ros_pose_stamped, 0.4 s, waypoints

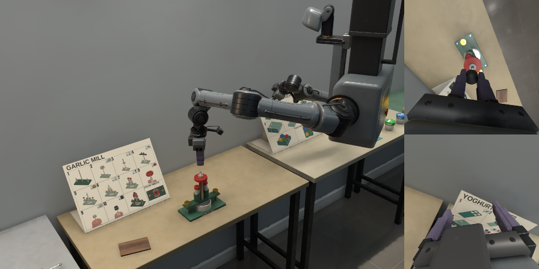R 514 -337 1140, 71 -40 -58, -3 -84 54, 94. L 562 338 1068, 0 -1 -100, -45 89 0, 27. Base. Camera -252 1641 1919, 47 -77 -43, -86 -51 -4
right_pose: {position: {x: 0.5140, y: -0.3372, z: 1.1400}, orientation: {x: 0.885, y: 0.093, z: 0.371, w: 0.266}}
right_gripper: {position: 0.0940}
left_pose: {position: {x: 0.5621, y: 0.3383, z: 1.0681}, orientation: {x: 0.231, y: -0.973, z: 0.003, w: 0.003}}
left_gripper: {position: 0.0265}
base: {forward: 0.0000, left: 0.0000, turn_left: 0.000}

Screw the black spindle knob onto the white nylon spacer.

right_pose: {position: {x: 0.5139, y: -0.3374, z: 1.1401}, orientation: {x: 0.885, y: 0.093, z: 0.371, w: 0.266}}
left_pose: {position: {x: 0.5731, y: 0.3490, z: 1.0455}, orientation: {x: 0.294, y: -0.956, z: 0.001, w: 0.001}}
left_gripper: {position: 0.0000}
